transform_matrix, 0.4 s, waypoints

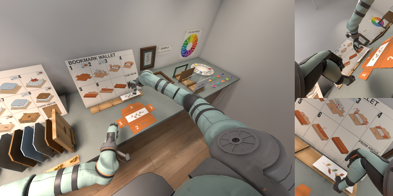R 652 -275 58, 4 26 -97, 100 0 4, 35, tips 13 7 93, 13 72 95, 5 37 62. L 430 -82 68, 65 -30 -70, -63 30 -72, 3, tips 16 -13 104, 16 -27 66, 5 -30 61. Base. Camera 126 -47 579, 57 -41 -72, -53 -85 6
right matrix: -0.012 0.999 0.043 0.652 0.966 0.000 0.259 -0.275 0.258 0.045 -0.965 0.058; gripper: 0.035; thumb: 0.013 0.007 0.093; index: 0.013 0.072 0.095; middle: 0.005 0.037 0.062
left matrix: -0.425 -0.627 0.653 0.430 -0.905 0.301 -0.300 -0.082 -0.008 -0.718 -0.696 0.068; gripper: 0.003; thumb: 0.016 -0.013 0.104; index: 0.016 -0.027 0.066; middle: 0.005 -0.030 0.061
base: 0.000 0.000 0.000

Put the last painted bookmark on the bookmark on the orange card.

right matrix: -0.011 0.999 0.043 0.655 0.966 0.000 0.258 -0.275 0.258 0.045 -0.965 0.011; gripper: 0.036; thumb: 0.013 0.006 0.093
left matrix: -0.425 -0.627 0.653 0.431 -0.905 0.300 -0.300 -0.082 -0.008 -0.719 -0.695 0.068; thumb: 0.016 -0.012 0.104; index: 0.016 -0.027 0.067; middle: 0.005 -0.029 0.061
